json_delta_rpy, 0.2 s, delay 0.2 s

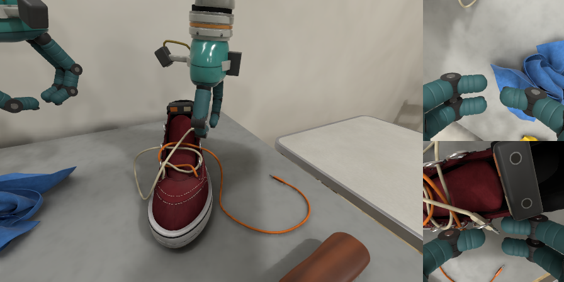R 496 -71 905, 6 5 -100, 93 -37 4, 14, tips 0 -16 129, 12 15 131, -12 15 130. L 509 168 963, 8 -1 -100, -79 60 -7, 11, tips 0 14 129, 12 -14 131, -12 -13 131. Base. Head -12 30. Camera 196 -19 1058, 85 -18 -50, -21 -98 0

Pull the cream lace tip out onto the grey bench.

{"right": {"grip": 0.01, "thumb": {"thumb_x": 0.0, "thumb_y": 1.7, "thumb_z": 0.0}, "index": {"index_x": 0.0, "index_y": -2.1, "index_z": 0.0}, "middle": {"middle_x": 0.0, "middle_y": -1.8, "middle_z": 0.0}}}
